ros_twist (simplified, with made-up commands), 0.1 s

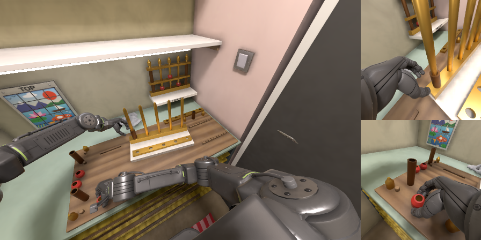R 403 173 31, -13 48 -87, 96 26 0, 36, tips 13 15 105, 20 62 105, 5 63 105, -9 34 55, -18 33 50. L 652 16 117, -19 -37 -91, -87 50 -2, 33, tips 13 -16 104, 20 -62 105, 6 -62 105, -8 -34 55, -18 -33 50. Base. Camera 129 -38 592, 66 -34 -67, -46 -89 0

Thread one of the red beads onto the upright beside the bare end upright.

right_twist: {linear: {x: 0.000, y: 0.000, z: 0.000}, angular: {x: 0.00, y: 0.00, z: 0.00}}
right_gripper: {position: 0.028}
right_thumb: {thumb_x: 0.000, thumb_y: 0.011, thumb_z: 0.000}
right_index: {index_x: 0.000, index_y: -0.022, index_z: 0.001}
right_middle: {middle_x: 0.000, middle_y: 0.000, middle_z: 0.000}
right_ring: {ring_x: 0.000, ring_y: 0.000, ring_z: 0.000}
right_little: {little_x: 0.000, little_y: 0.000, little_z: 0.000}
left_twist: {linear: {x: 0.000, y: 0.000, z: 0.000}, angular: {x: 0.00, y: 0.00, z: 0.00}}
left_gripper: {position: 0.033}
left_thumb: {thumb_x: 0.000, thumb_y: 0.000, thumb_z: 0.000}
left_index: {index_x: 0.000, index_y: 0.000, index_z: 0.000}
left_middle: {middle_x: 0.000, middle_y: 0.000, middle_z: 0.000}
left_ring: {ring_x: 0.000, ring_y: 0.000, ring_z: 0.000}
left_little: {little_x: 0.000, little_y: 0.000, little_z: 0.000}
cmd_vel: {linear: {x: 0.000, y: 0.000}, angular: {z: 0.00}}
